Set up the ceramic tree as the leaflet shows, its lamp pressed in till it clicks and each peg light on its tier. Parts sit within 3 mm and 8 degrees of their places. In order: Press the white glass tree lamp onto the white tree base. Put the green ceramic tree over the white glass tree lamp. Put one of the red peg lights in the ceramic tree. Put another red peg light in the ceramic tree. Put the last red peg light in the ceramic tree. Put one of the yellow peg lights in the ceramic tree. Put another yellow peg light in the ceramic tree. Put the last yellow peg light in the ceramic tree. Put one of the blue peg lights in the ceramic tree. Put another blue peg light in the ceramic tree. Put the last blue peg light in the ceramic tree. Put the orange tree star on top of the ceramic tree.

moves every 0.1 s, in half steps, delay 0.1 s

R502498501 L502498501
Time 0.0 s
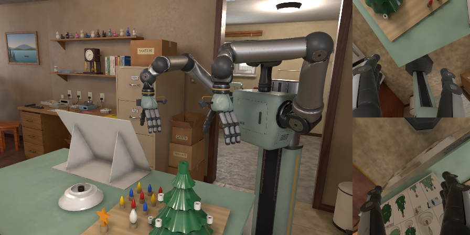C512 R469572538501600500551500414126t500425645i523574647m500574647r477574647e514495599 L539559463500600500449500586126t500576645i523426647m500426647r477426647e616482463

R502496501 L502496501
R501490502e499494496 L501490502e494492500
R503480503e499484496 L503480503e494482500
R504470501e497474495 L503472503e494472498
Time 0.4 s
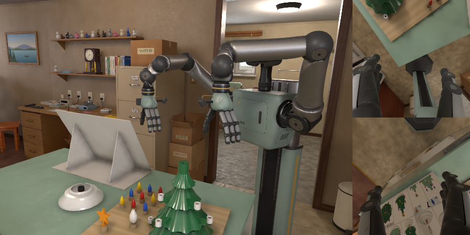C512 R469569538501600501551500414126t500425645i523574647m500574647r477574647e514492599 L539557463500600501449500586126t500576645i523426647m500426647r477426647e616480463

R504464501e498468493 L504464501e494466500
R502456501e500462494 L502456501e493460502
R501450502e502458492 L502450501e495458505
R501448502e503458490 L501448502e494456507
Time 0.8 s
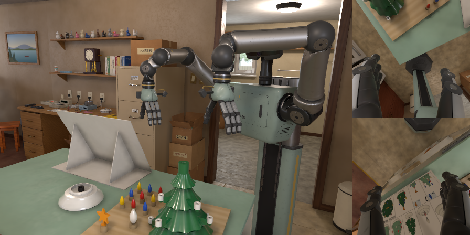C512 R469561538501600500551500414126t500425645i523574647m500574647r477574647e514486599 L539549463500600501449500586126t500576645i523426647m500426647r477426647e616474463

R502452501e502460492 L501452502e495458505
R504456501e500462494 L502456501e493460502
R501458502e500462494 L502458501e494460500
R501458502e500462494 L502458501e494460500
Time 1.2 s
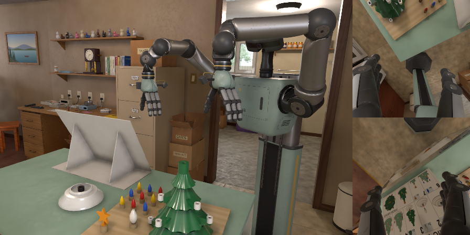C512 R469551538501600500551500414126t500425645i523574647m500574647r477574647e515476599 L539539463500600501449500586126t500576645i523426647m500426647r477426647e616464464

R502460501e498462493 L501460502e494462498
R504458501e497462495 L503458503e494460500
R503456503e500460494 L504456501e496458501
R503458503e500462494 L502460501e494462500
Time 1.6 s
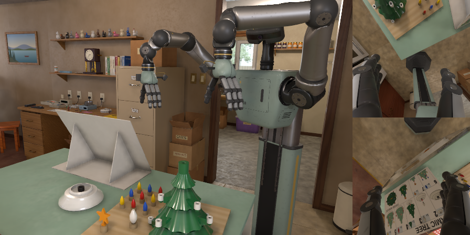C512 R469542538501600500551500414126t500425645i523574647m500574647r477574647e515467599 L539529463500600501449500586126t500576645i523426647m500426647r477426647e616455464

R502458501e500462494 L501458502e493462502
R502460501e498464493 L501458502e494462500
R502458501e498462493 L502456501e494460500
R503456503e500462494 L502456501e494460500
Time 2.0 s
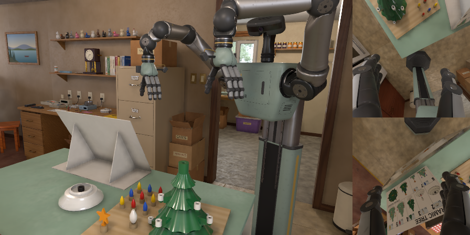C512 R469533538501600500551500414126t500425645i523574647m500574647r477574647e515458599 L539520463500600501449500586126t500576645i523426647m500426647r477426647e616446464

R503458503e500462494 L503460503e494462500
R503460503e498464493 L503460503e494462500
R502460501e498464493 L502460501e494462500
R502458501e500462492 L502458501e493460502
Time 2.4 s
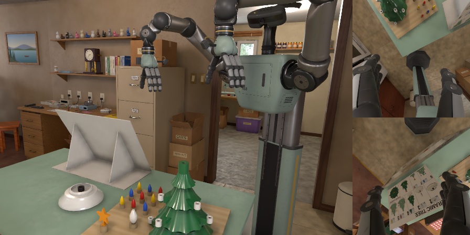C512 R469524538501600501551500414126t500425645i523574647m500574647r477574647e515449599 L539511463500600501449500586126t500576645i523426647m500426647r477426647e616437464

R502458501e500462494 L501460502e493460502
R503458503e498462493 L503458503e493460502
R503460503e497462495 L504458501e494460500
R503458503e498462493 L504456501e494460500
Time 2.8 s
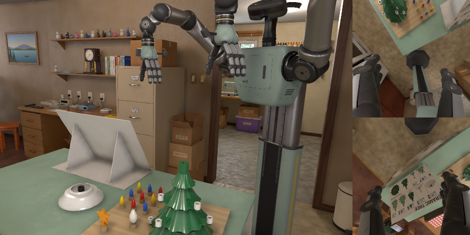C512 R469515538501600501551500414126t500425645i523574647m500574647r477574647e515440599 L539502463500600501449500586126t500576645i523426647m500426647r477426647e616428464

R502458501e498462493 L501458502e494462500
R502464501e495464495 L501466502e493464496
R503474503e495472496 L502476501e493470494
R503484503e497484495 L502484501e494482498
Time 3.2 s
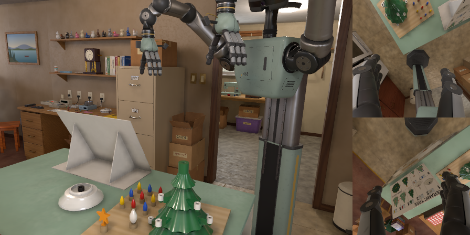C512 R469506538501600501551500414126t500425645i523574647m500574647r477574647e514429600 L539494463500600501449500586126t500576645i523426647m500426647r477426647e616417463

R502492501 Le494494500
L503494503
hold
hold
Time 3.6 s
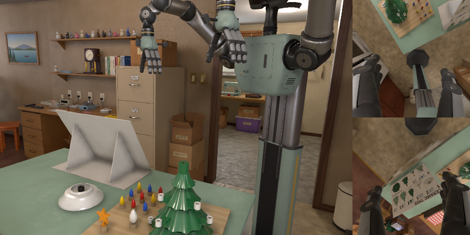C512 R469506538501600501551500414126t500425645i523574647m500574647r477574647e514428599 L539493463500600501449500586126t500576645i523426647m500426647r477426647e616416463

hold
B501499502
B502496508
B505491518
L499500502 B508487528
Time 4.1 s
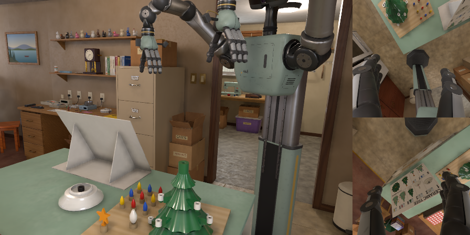C512 R469505537501600501551500414126t500425645i523574647m500574647r477574647e513428599 L540493463500600501448500586126t500576645i523426647m500426647r477426647e616416463

B512482538
B514478546
B516475554
B519472561
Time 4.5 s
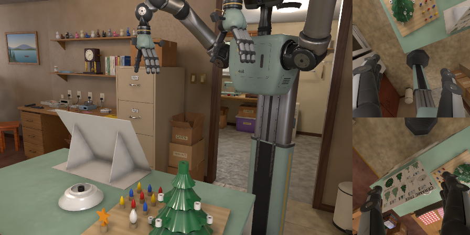C512 R465506524501600501561500421126t500425645i523574647m500574647r477574647e503429590 L544493458500600501439500579126t500576645i523426647m500426647r477426647e620416467

B521469567
B523467573
B524465576
B525464579
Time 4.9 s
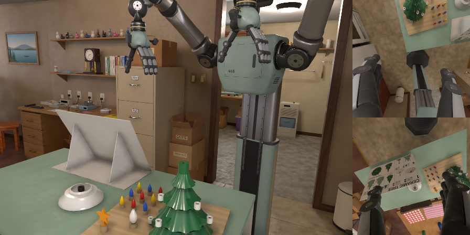C512 R463506499501600501575500434126t500425645i523574647m500574647r477574647e487428572 L554493451500600501425500566126t500576645i523426647m500426647r477426647e626416475

B525464579
B525464580
B525464579
B524466575
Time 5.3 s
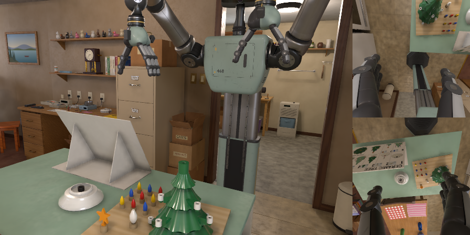C512 R467506470501600501589500454126t500425645i523574647m500574647r477574647e473428546 L567493444500600501411500545126t500576645i523426647m500426647r477426647e632416485

B522468569
B520470565
B518473559
B515477551
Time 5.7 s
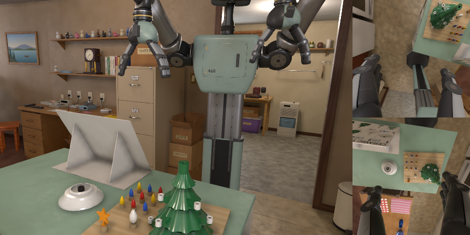C512 R476506445500600501597500475126t500425645i523574647m500574647r477574647e465428520 L579493441500600501403500525126t500576645i523426647m500426647r477426647e634416496

B513480542
B510484533
B507489523
B504494514
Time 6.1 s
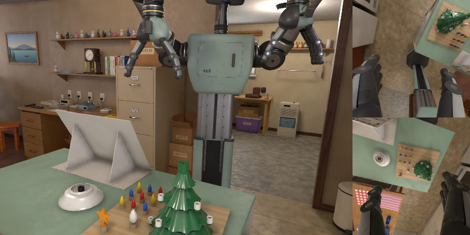C512 R485506431500600501599500488126t500425645i523574647m500574647r477574647e464428504 L587493441500600501401500512126t500576645i523426647m500426647r477426647e634416502

hold
hold
hold
hold
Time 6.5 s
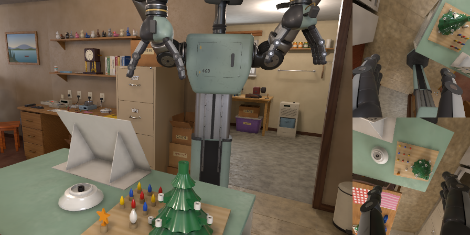C512 R487506429500600501600500490126t500425645i523574647m500574647r477574647e464428501 L589493441500600501400500510126t500576645i523426647m500426647r477426647e634416503

hold
hold
Ri500501499r500501499
Ri500508497r500508497
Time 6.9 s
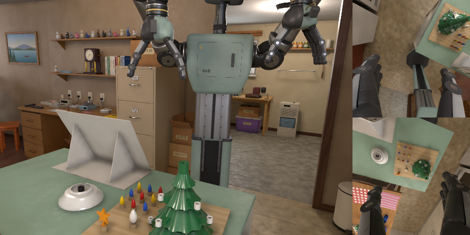C512 R487506428500600501600500490126t500425645i523574647m500574647r477574647e464428501 L589493441500600501400500510126t500576645i523426647m500426647r477426647e634416503

Ri500517492r500517492
Ri500524486r500524486
Ri500519488r500519488
Ri500513490r500513490
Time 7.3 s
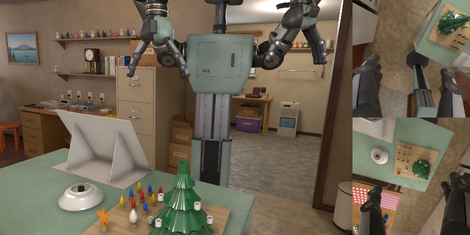C512 R487505429500600501600500490126t500425645i523590639m500574647r477590639e464428501 L589493441500600501400500510126t500576645i523426647m500426647r477426647e634416503

hold
hold
hold
R498510501500506500500t500503500m500498500
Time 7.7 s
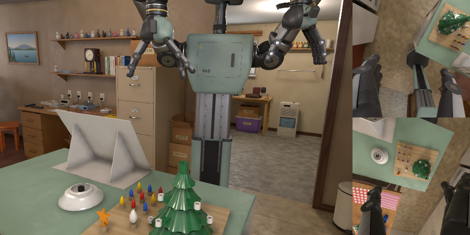C512 R487506428500600501600500490126t500424645i523602630m500574647r477602630e464428501 L589493441500600501400500510126t500576645i523426647m500426647r477426647e634416503

R496524499500512500500t500506500m500494500e496512491
R491548493498522499500t500509500m500491500e488524484
R485572487499534498500t500510500m500490500
R482594484499544498500t500510500m500490500
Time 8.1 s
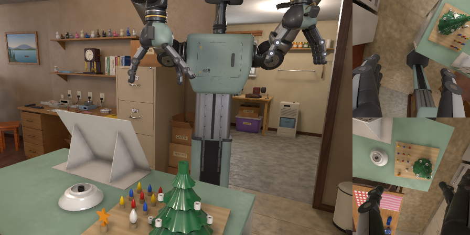C512 R486511427500600501598500481119t500430645i523602629m500567647r477602629e462431500 L589493441500600501400500510126t500576645i523426647m500426647r477426647e634416503

R479608479499550498500t500508500m500490500
R477618479499554498500t500507499m500489499
R477620479498556499500t500506499m500489499e483576466
R479620479496554499500t500506500m500489500e491576466
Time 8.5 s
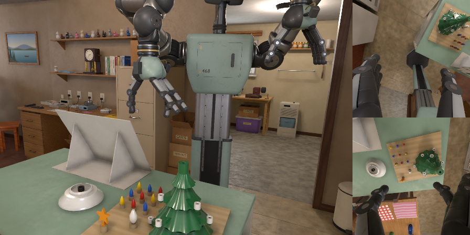C512 R481538422502600500581499442093t500441645i523602629m500553647r477602629e454450491 L589493441500600501400500510126t500576645i523426647m500426647r477426647e634416503

R479618479496554499500t500507500m500489500e492584469
R479616479496556499500t500508500m500489500e498586470
R477618479496556499500t500509500m500489500e506586473
R481608480496548499500t500509499m500489500e513580477
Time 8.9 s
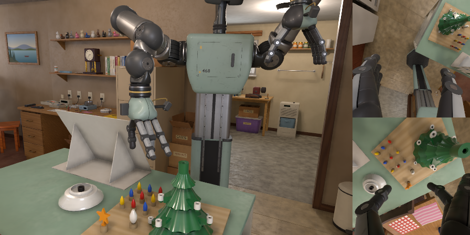C512 R477562417502600499554498416076t500447645i523602629m500541646r477602629e453463486 L589493441500600501400500510126t500576645i523426647m500426647r477426647e634416503

R484598483498544499500t500509500m500489500
R489582488498532501500t500509500m500495500
R495564495498516501500t500509500m500495500
R498548499498508501500t500510500
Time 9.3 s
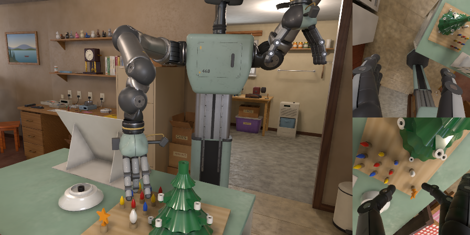C512 R473584413501600498525498403055t500457645i523602629m500530647r477602629e456479482 L589493441500600501400500510126t500576645i523426647m500426647r477426647e634416504

R499532502t500511500
R499514502498500499500t500503499m500495499
Rt500509498i500498502m500484496r500498502
Rt500502500i500500499m500501500r500500499
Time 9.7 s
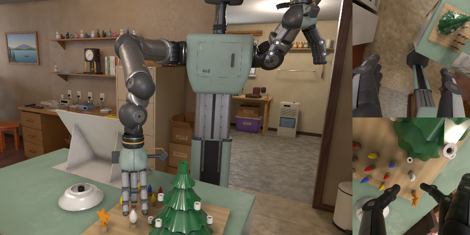C512 R473592413501600497521497402041t500467645i523602629m500526646r477602629e457485481 L589493441500600501400500510126t500576645i523426647m500426647r477426647e634416504

Rt500502500m500502500
Rt500501501i500502498m500508502r500502498
Ri500502498r500502498
R501496504m500503501
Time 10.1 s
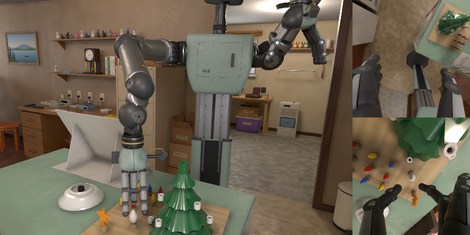C512 R473592413501600497521496402036t500470645i523599632m500524646r477599632e457485481 L589493441500600501400500510126t500576645i523426647m500426647r477426647e634416504

R502496507
hold
Ri500503498r500503498
hold
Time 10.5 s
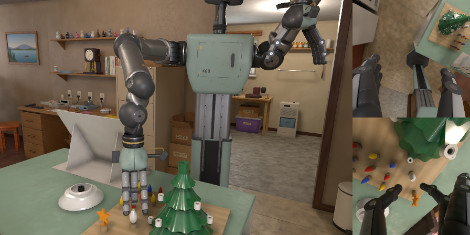C512 R473592413501600497521496402038t500471645i523598633m500527647r477598633e456485482 L589493441500600501400500510126t500576645i523426647m500426647r477426647e634416503

Ri500504496r500504496
hold
Ri500502498r500502498
hold
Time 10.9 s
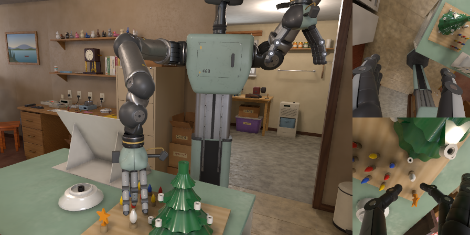C512 R473592413501600497521496402038t500471645i523602630m500527647r477602630e456485482 L589493441500600501400500510126t500576645i523426647m500426647r477426647e634416503

hold
R500506500t500504500m500497500
R499516496t500503499i500500501m500496499r500500501
R499530496t500508498i500496503m500488497r500496503
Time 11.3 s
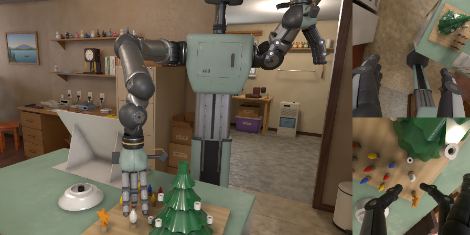C512 R473593413501600497521497402035t500472645i523603629m500525647r477603629e457485481 L589493441500600501400500510126t500576645i523426647m500426647r477426647e634416503

R501542498t500502500i500499500m500498500r500499500
R501544502t500504499i500499500m500495499r500499500
R501536504t500499501i500504496m500502502r500504496
R501526504t500503501m500498501
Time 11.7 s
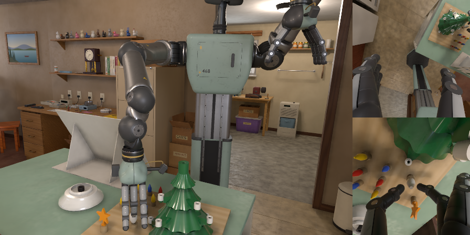C512 R473603412501600497521497402025t500477644i523598633m500519646r477598633e461493480 L589493441500600501400500510126t500576645i523426647m500426647r477426647e634416503

R499518504t500503501m500497501
R499510502t500504500m500495500
Rt500505500m500495500
Rt500505500m500498500
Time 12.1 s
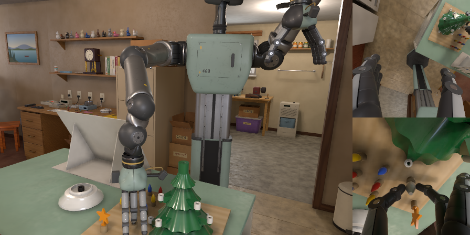C512 R473606412501600497521496402020t500479645i523598633m500517647r477598633e462495480 L589493441500600501400500510126t500576645i523426647m500426647r477426647e634416504

Rt500505498i500504497m500492497r500504497
R501496504t500510496i500501499m500482492r500501499
R501488504t500514494i500497502m500475488r500497502
R499478504i500493505r500493505
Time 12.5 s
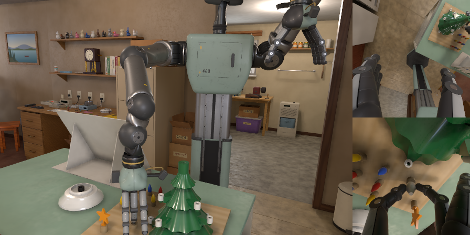C512 R473605412501600497521497402017t500481645i523599632m500516646r477599632e462495480 L589493441500600501400500510126t500576645i523426647m500426647r477426647e634416504

R499470504t500515494i500494505r500494505
R501464504i500493505r500493505
R495456509500496500500i500493504r500493504
R485454517500490500500
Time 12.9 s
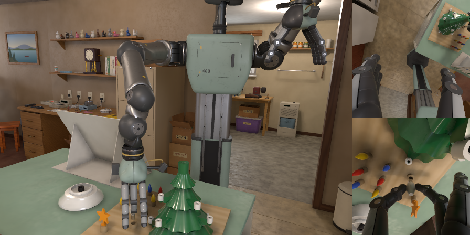C512 R473599412501600496522496402016t500481645i523591638m500515646r477591638e460491480 L589493441500600501400500510126t500576645i523426647m500426647r477426647e634416504

R465462529500482500500i500494504r500494504
R446476545500472500500i500493504r500493504
R425486558500462500500
R412486569502456501500i500497501r500497501e419490552
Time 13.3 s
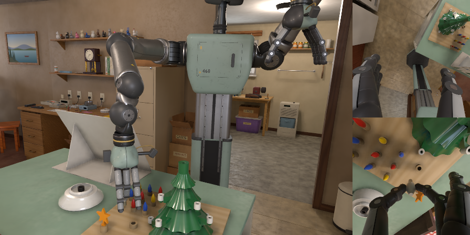C512 R463592419501600496538496408016t500481645i523583643m500515646r477583643e449484486 L589493441500600501400500510126t500576645i523426647m500426647r477426647e634416504

R404486575502452501500i500498501m500477490r500498501e414498563
R405488577502450501500i500497501r500497501e421498567
R406486575500450500500e433492568
R407486573500450500500e441492569
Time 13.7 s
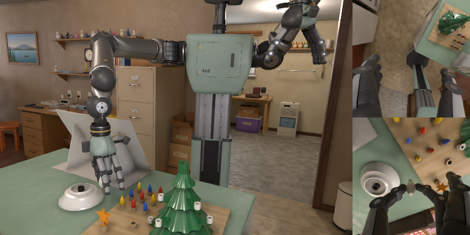C512 R442589435502600497569496428016t500481645i523579645m500515646r477579645e430482500 L589493441500600501400500510126t500576645i523426647m500426647r477426647e634416503

R416488568502454501500e454502560
R424490562502460501500
R446500545502470501500
R464512531501480502500
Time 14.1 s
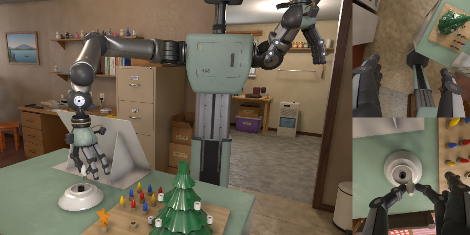C512 R423588450504600498589496456016t500481645i523578645m500515646r477578645e416481517 L589493442500600501400500510126t500576645i523426647m500426647r477426647e634416503

R483518516499490502500e496520507
R496520505500496500500e499526498
R501514504e502512492
Re504500493
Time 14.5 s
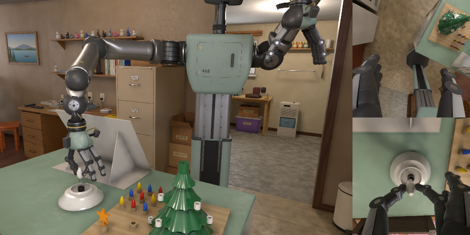C512 R420592451503600499592496460016t500481645i523578645m500515646r477578645e415484519 L589493441500600501400500510126t500576645i523426647m500426647r477426647e634416503

hold
hold
hold
R502498501
hold
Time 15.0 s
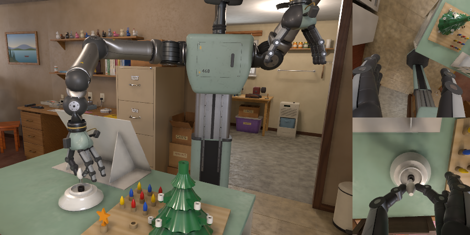C512 R420592452503600498592496460016t500481645i523578645m500515646r477578645e416484519 L589493441500600501400500510126t500576645i523426647m500426647r477426647e634416503

hold
hold
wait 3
R504496501
hold
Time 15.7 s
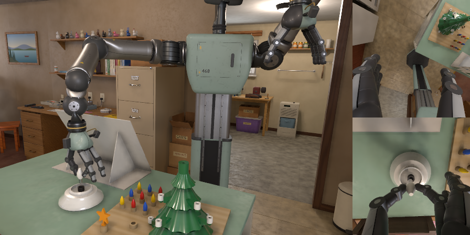C512 R420592451503600498592496460016t500481645i523578645m500515646r477578645e416484518 L589493441500600501400500510126t500576645i523426647m500426647r477426647e634416503

hold
hold
R504506499498500501500
R505514497493500502500
R504518499
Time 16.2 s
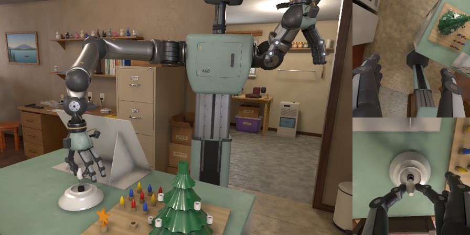C512 R420593451503600498592496460016t500481645i523578645m500515646r477578645e416484518 L589493441500600501400500510126t500576645i523426647m500426647r477426647e634416503

R501520502
R501518502
R501514502
R502508501
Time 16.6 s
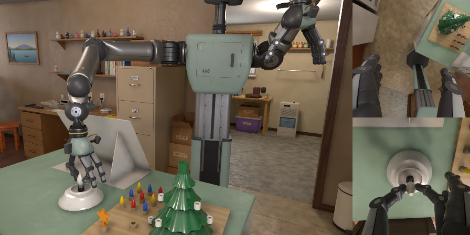C512 R421597451503600496592496460016t500481645i523578645m500515646r477578645e416486518 L589493441500600501400500510126t500576645i523426647m500426647r477426647e634416503

hold
hold
Rt500518492m500474487
Rt500521490m500469483
